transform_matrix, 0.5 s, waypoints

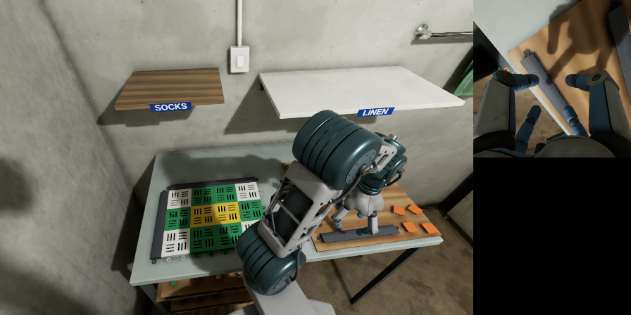R 359 -270 910, 1 -4 -100, 22 -97 4, 71, tips 0 -45 157, 45 0 157, 0 45 157, -44 0 157. Base. Camera 22 151 1540, 73 -11 -67, -15 -99 0
matrix: 0.975 0.224 0.006 0.359 0.224 -0.974 -0.036 -0.270 -0.002 0.036 -0.999 0.910; gripper: 0.071; thumb: 0.000 -0.045 0.157; index: 0.045 0.000 0.157; middle: 0.000 0.045 0.157; ring: -0.044 0.000 0.157
base: 0.000 0.000 0.000

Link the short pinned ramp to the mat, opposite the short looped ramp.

matrix: 0.723 0.690 -0.001 0.341 0.690 -0.723 -0.007 -0.376 -0.006 0.005 -1.000 0.906; thumb: 0.000 -0.044 0.157; middle: 0.000 0.046 0.157; ring: -0.045 0.000 0.158
